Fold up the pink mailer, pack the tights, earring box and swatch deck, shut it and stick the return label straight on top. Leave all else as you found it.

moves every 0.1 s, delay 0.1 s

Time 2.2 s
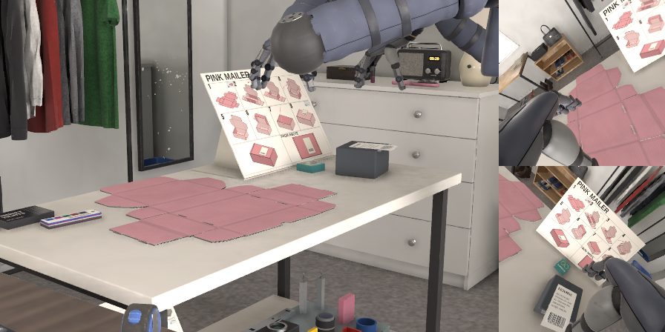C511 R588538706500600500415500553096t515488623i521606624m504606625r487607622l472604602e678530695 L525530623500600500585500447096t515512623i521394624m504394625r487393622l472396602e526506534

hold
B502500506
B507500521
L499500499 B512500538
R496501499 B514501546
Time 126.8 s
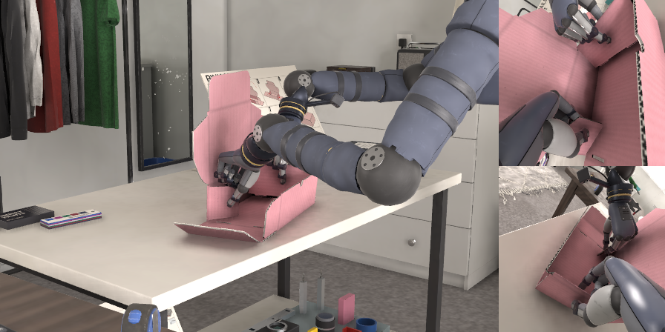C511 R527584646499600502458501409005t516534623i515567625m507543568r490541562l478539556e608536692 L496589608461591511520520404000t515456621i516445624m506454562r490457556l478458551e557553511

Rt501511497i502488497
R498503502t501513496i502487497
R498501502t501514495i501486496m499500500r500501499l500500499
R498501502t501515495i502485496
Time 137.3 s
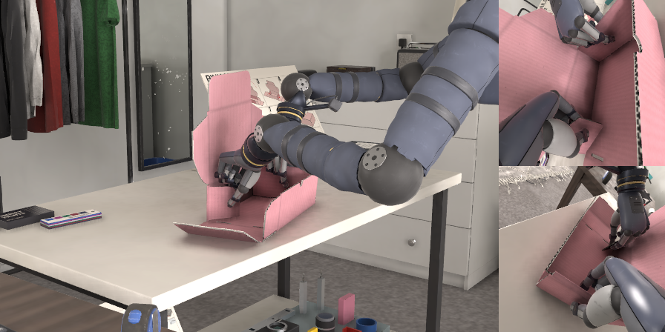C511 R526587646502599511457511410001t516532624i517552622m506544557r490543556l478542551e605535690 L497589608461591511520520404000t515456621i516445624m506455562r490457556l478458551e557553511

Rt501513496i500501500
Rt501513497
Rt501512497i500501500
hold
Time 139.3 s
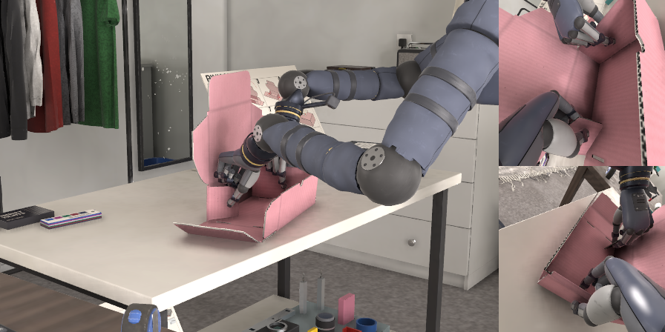C511 R526587646506599515458516411004t515534624i516560624m506546560r490543556l478542551e603534690 L496589608461591511520520404000t515456621i516445624m506455562r490457556l478458551e557553511

hold
R496505502500500499500
Rt501515495i502488496m500499504r500500501l500500501
Rt502526489i504478490
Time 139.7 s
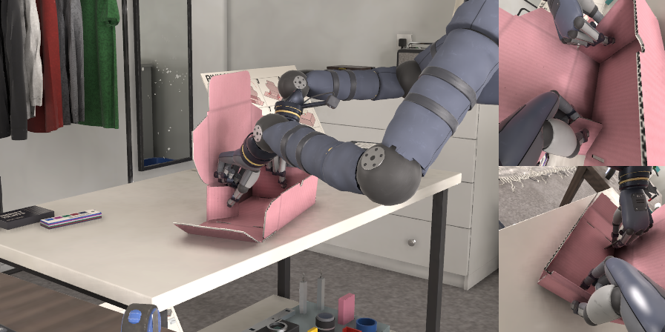C511 R526587646506599515458516411003t515534624i516559624m506546560r490543556l478542551e603534690 L496589608461591511520520404000t515456621i516445624m506455562r490457556l478458551e557553511

Rt504534483i506472485
Ri505475486m500499503
R497504502497500500500t504534483i504476487r500500499l501500499
R498504503493500502500
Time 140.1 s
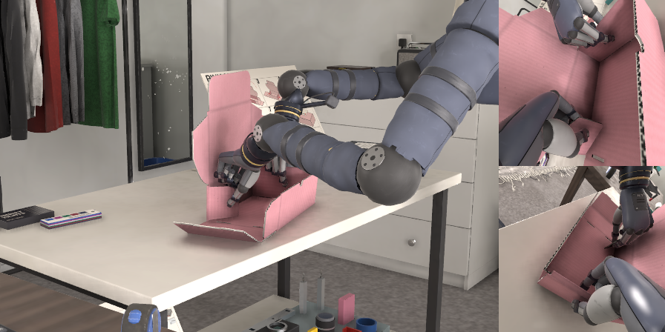C511 R526587647506599516458516411000t515536624i517554622m507546560r490543557l478542552e603533690 L496589608461591511520520404000t515456621i516445624m506455562r490457556l478458551e557553511

R498503505491500503500
R499503506490500503500t504536482m500499502
R500503507488501504500
R500503509484501506500
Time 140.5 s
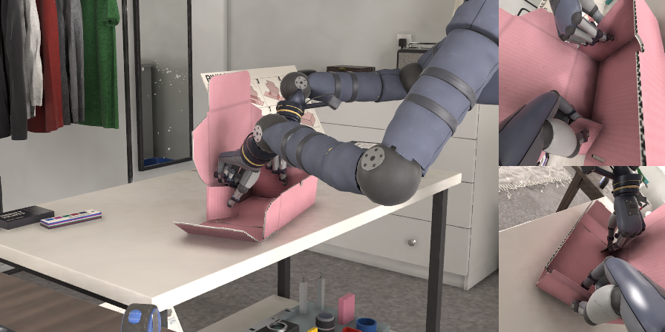C511 R526586646501600506458506409000t515534624i517552622m507547562r490542556l479542551e606535691 L496589608461591511520520404000t515456621i516445624m506455562r490457556l478458551e557553511

R500503509485501506500
R500504508491501503500t504538481i504479488r499501500
hold
hold
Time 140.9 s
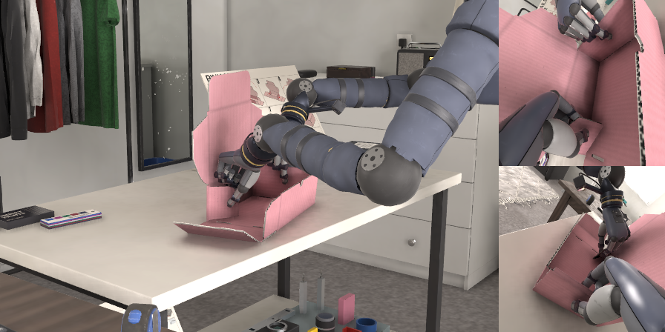C511 R526586646494599490458489410001t515534625i517552623m507547563r490542556l479542551e612539692 L496589608461591511520520404000t515456621i516445624m506454562r490457556l478458551e558553511

R498509505502501498500
R498512504506501496500e494496500
R497516503507500494500e491494499
R497518503507500494500e491497496
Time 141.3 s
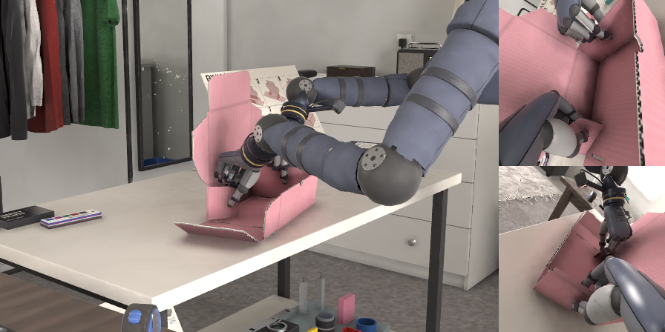C511 R526586647494600493458492410000t515534624i518553623m507547562r490543556l478542551e610537692 L496589608461591511520520404000t515456621i516445624m506454562r490457556l478458551e557553511

R498518504t504536482i504477487
R498517504501500497500
R498517504
hold
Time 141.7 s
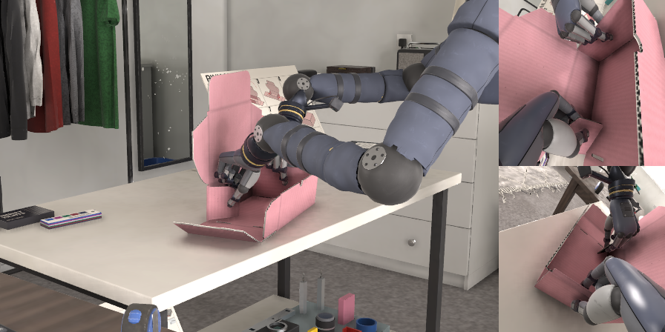C511 R526586646499600502458502409000t515535624i517552622m507546560r490543556l478542551e607535692 L497589608461591511520520404000t515456621i516445624m506455562r490457556l478458551e557553511

hold
R498522504t503531485i503482490
R498526504t503527488i503485492
R499526504t502525490i502488495
R499526505t502524491i502490496
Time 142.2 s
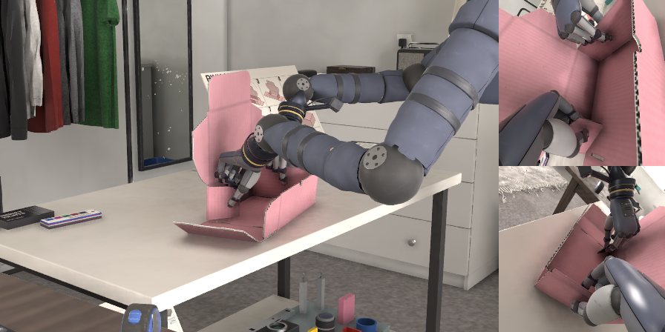C511 R526587646498600503458502409000t516533624i517551621m507545559r490543556l478542551e607536691 L497589607461591511520520404000t515456621i516445624m506455563r490457556l478458551e557553511

Rt502523492i502492497
Rt501522493
Rt501521493i500493497
hold
Rt501521493i500494498
hold
Rt501519493i501495498
R499527506t501518494i501497498
R499529506t501517495i501498499
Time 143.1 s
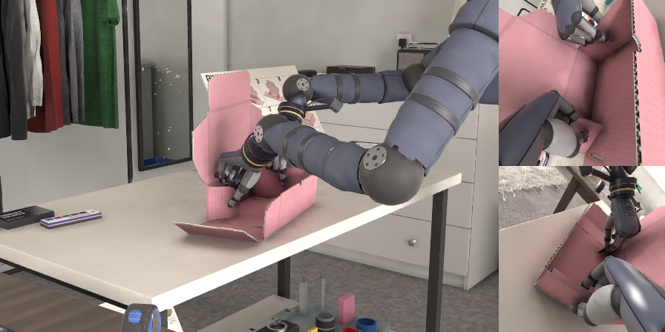C511 R525587646498600503458502409001t516532625i517551622m507545558r490543556l478542551e607536691 L497589607461591511520520404000t515456621i516445624m506455562r490457556l478458551e557553511

Rt500517495i500499500
Rt500516495
R500528506
hold
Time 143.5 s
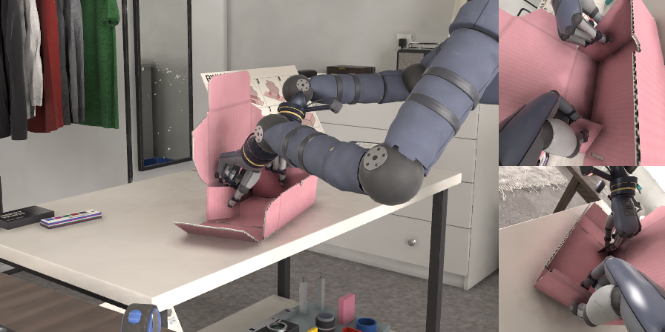C511 R525587646498600504458502409002t516531625i517552622m507545557r490543556l478542551e607536691 L497589607461591511520520404000t515456621i516445624m506455562r490457556l478458551e557553511

Ri500499500
Rt500516496
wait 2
R501529506504501494500t501518495i501498499
R500529506509501492500t501519494i501497498
R500529505507500492500
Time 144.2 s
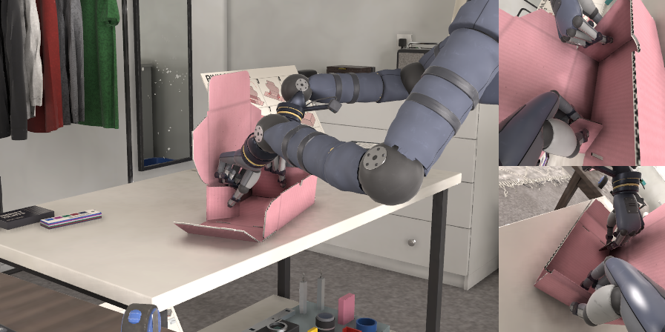C511 R525588646500600509457509410001t516532625i517552623m507544556r490543556l478542551e606535691 L497589607461591511520520404000t515456621i516445624m506455562r490457556l478458551e557553511

Ri500497499
hold
hold
hold
R502518508492500500500t501521493i501494497m499501508
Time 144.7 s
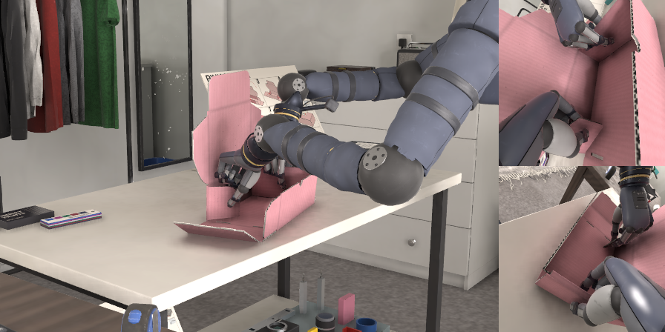C511 R525588646503599515458515410001t516532625i517552622m507544555r490543556l478542551e603534689 L497589608461591511520520404000t515456621i516445624m506455562r490457556l478458551e557553511

R503510510486500503500t503532487i503484492m499501509r500499501l500500501
R503504511483500504500t504538482i504478488m500501507
R502500512483501505500i504479488m500500505r500500499
R501502510488501503500t505539481i505477487r500501499
